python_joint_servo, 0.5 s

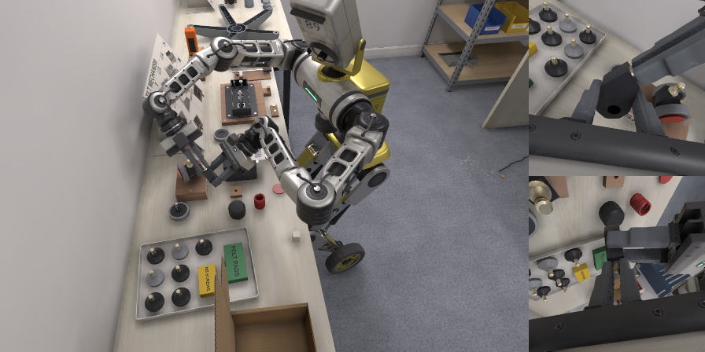R joints 108 0 -117 43 -15 81 -56, 505 84 180, -33 60 -73, -93 -9 35, 10. L joints 91 36 -91 129 33 -95 -82, 483 102 142, 84 5 -54, 10 -99 6, 41. Torso joints 283. Base. Camera 575 766 893, -23 -61 -76, -92 38 -3
right.servo_j([1.889, -0.006, -2.044, 0.748, -0.259, 1.418, -0.969])
right.gripper.move(0.010)
left.servo_j([1.581, 0.623, -1.587, 2.246, 0.571, -1.660, -1.428])
left.gripper.move(0.041)
torso.move(0.283)
base.move(0.000, 0.000, 0.000)

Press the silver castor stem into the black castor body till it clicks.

right.servo_j([1.888, -0.011, -2.039, 0.731, -0.262, 1.441, -0.970])
right.gripper.move(0.000)
left.servo_j([1.575, 0.630, -1.581, 2.258, 0.562, -1.659, -1.418])
left.gripper.move(0.031)
